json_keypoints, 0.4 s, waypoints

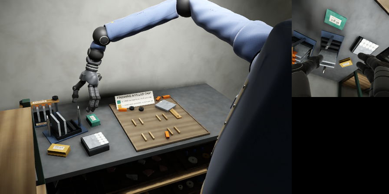R 889 -204 1025, 8 35 -94, -99 15 -3, 102, tips 0 -63 177, 15 61 178, -15 62 178. Camera 97 611 1654, 41 -78 -46, -87 -49 5
{"arm": {"points": [879.4, -245.2, 1136.9, 948.9, -212.9, 1026.3, 828.5, -194.6, 1023.1], "thumb": [0.0, -62.9, 176.9], "index": [15.2, 61.4, 177.9], "middle": [-15.2, 61.5, 178.4]}}

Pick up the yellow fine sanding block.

{"arm": {"points": [885.1, -132.5, 1121.2, 942.1, -87.0, 1008.2, 821.8, -102.6, 1006.4], "thumb": [0.0, -64.2, 176.9], "index": [15.2, 62.0, 177.8], "middle": [-15.2, 61.7, 178.0]}}
